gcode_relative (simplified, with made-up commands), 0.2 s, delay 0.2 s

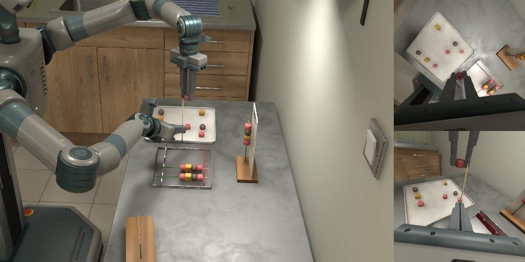R 638 -29 83, 54 71 -44, 80 -60 0, 2. L 654 18 197, 0 0 -100, 80 -60 0, 21. Base. Camera 695 -1573 1005, 0 86 -51, 100 2 3

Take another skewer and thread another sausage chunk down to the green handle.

T1 G91 G1 X0.1 Y0.2 Z-0.9 A0.0 B0.0 C0.0 S0.0
T2 G91 G1 X-0.8 Y-7.7 Z0.9 A0.0 B0.0 C0.0 S19.9
